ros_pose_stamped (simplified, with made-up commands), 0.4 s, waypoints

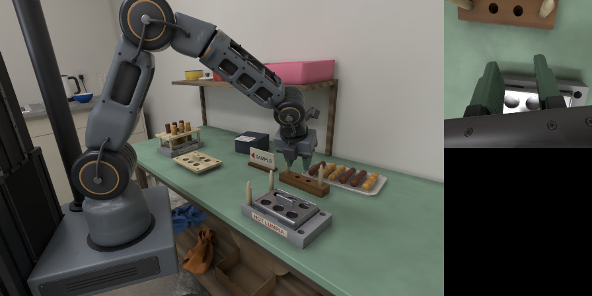R 546 1 876, 35 28 -90, 62 -78 0, 36. Base. Camera 190 -555 1155, 23 91 -34, 96 -26 -7
pose: {position: {x: 0.5461, y: 0.0009, z: 0.8764}, orientation: {x: -0.919, y: -0.322, z: -0.216, w: 0.077}}
gripper: {position: 0.0357}
base: {forward: 0.0000, left: 0.0000, turn_left: 0.000}

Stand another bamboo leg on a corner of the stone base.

pose: {position: {x: 0.6121, y: 0.0041, z: 0.8652}, orientation: {x: -0.949, y: -0.212, z: -0.228, w: 0.052}}
